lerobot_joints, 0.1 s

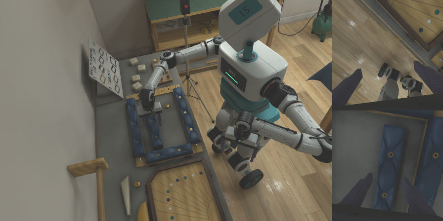R joints 82 21 -81 65 -99 92 -31, 575 -139 63, 0 0 -100, 97 -26 0, 74. L joints 118 76 -102 129 105 -97 90, 327 309 177, 0 0 -100, 60 -80 0, 128. Torso joints 348. Base. Camera 803 736 1242, -22 -61 -76, -89 45 -10
{"right_j1.pos": 81.9, "right_j2.pos": 20.8, "right_j3.pos": -81.0, "right_j4.pos": 65.1, "right_j5.pos": -99.3, "right_j6.pos": 92.0, "right_j7.pos": -31.3, "right_grip.pos": 57, "left_j1.pos": 117.7, "left_j2.pos": 75.8, "left_j3.pos": -102.1, "left_j4.pos": 129.3, "left_j5.pos": 104.8, "left_j6.pos": -97.3, "left_j7.pos": 90.4, "left_grip.pos": 100, "t1.pos": 348.1, "forward.pos": 0.0, "left.pos": 0.0, "turn_left.pos": 0.0}

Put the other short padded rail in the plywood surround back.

{"right_j1.pos": 80.2, "right_j2.pos": 20.5, "right_j3.pos": -81.7, "right_j4.pos": 64.4, "right_j5.pos": -100.2, "right_j6.pos": 90.2, "right_j7.pos": -31.7, "right_grip.pos": 57, "left_j1.pos": 117.7, "left_j2.pos": 75.8, "left_j3.pos": -102.1, "left_j4.pos": 129.3, "left_j5.pos": 104.8, "left_j6.pos": -97.3, "left_j7.pos": 90.4, "left_grip.pos": 100, "t1.pos": 348.0, "forward.pos": 0.0, "left.pos": 0.0, "turn_left.pos": 0.0}
